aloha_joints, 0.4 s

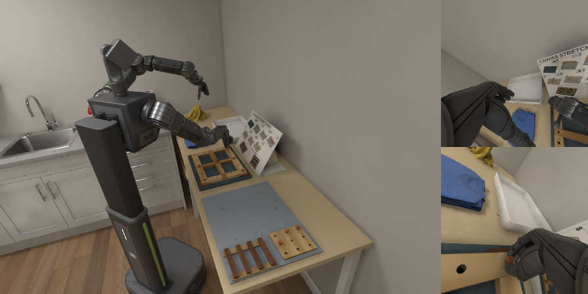R joints 43 8 -32 40 23 -39 10, 672 -155 873, 2 3 -100, 99 12 2, 9, tips 13 28 104, 20 51 105, 5 49 105, -8 34 51, -18 33 46. L joints 123 1 -111 82 88 -69 83, 550 -91 1277, 0 0 -100, -100 0 0, 81, tips 13 10 103, 18 -89 104, 3 -90 105, -11 -90 102, -24 -88 86. Torso joints 885. Base. Camera -592 -925 1682, 73 48 -48, 50 -86 -8
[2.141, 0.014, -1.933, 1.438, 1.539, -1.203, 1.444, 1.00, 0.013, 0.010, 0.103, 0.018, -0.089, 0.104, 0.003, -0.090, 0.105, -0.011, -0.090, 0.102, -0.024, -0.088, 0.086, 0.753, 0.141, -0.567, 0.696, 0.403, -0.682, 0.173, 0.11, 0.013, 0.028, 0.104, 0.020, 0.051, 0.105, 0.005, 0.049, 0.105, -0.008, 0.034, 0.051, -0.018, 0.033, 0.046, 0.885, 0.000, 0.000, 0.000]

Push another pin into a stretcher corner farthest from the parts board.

[2.140, 0.014, -1.933, 1.436, 1.539, -1.202, 1.442, 1.00, 0.013, 0.010, 0.103, 0.018, -0.089, 0.104, 0.003, -0.090, 0.105, -0.011, -0.090, 0.102, -0.024, -0.088, 0.086, 0.758, 0.134, -0.567, 0.669, 0.406, -0.666, 0.166, 0.00, 0.014, 0.039, 0.101, 0.019, 0.044, 0.104, 0.005, 0.045, 0.104, -0.008, 0.035, 0.048, -0.018, 0.035, 0.043, 0.885, 0.000, 0.000, 0.000]
